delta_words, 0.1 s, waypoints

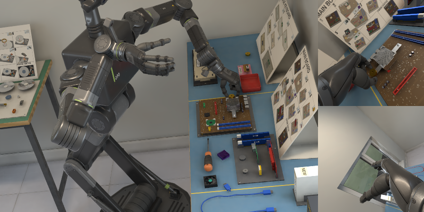R -97 783 1346, 100 -1 6, 6 5 -100, 96, tips 15 -12 123, 21 106 124, 4 106 125, -13 107 122, -28 104 102. L 115 1389 1908, -1 100 -1, -94 0 35, 17, tips 16 -25 124, 15 -69 126, 7 -44 69, -10 -41 60, -21 -39 55. Base. Camera 1435, -10 59 80, 99 16 0

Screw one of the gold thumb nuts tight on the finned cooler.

R near 1 tipaway 0 L right 1 near 1 ccw 16 close 1t500501500i500501500m499500504r500500503l500500501 B500500500
